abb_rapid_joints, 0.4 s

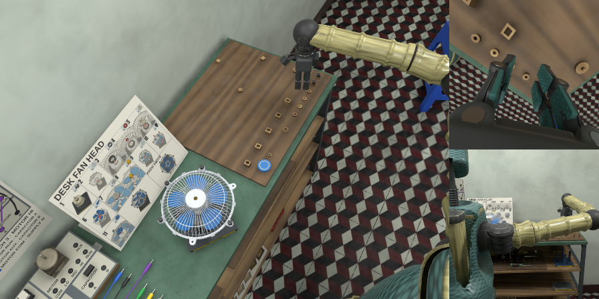R joints 99 63 85 85 -86 -94 -15, 791 -529 93, -1 0 -100, 60 -80 0, 38. Torso joints 560. Base. Camera 247 274 1201, 43 -30 -85, -71 -70 -11
MoveAbsJ [98.9,63.3,84.9,85.0,-86.3,-93.8,-14.9], vmax, fine, tool0;
g_MoveTo 37.5;
Set_torso [559.9];
Set_base [0.0,0.0,0.0];

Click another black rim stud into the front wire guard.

MoveAbsJ [98.0,64.8,84.3,79.8,-87.4,-92.7,-19.0], vmax, fine, tool0;
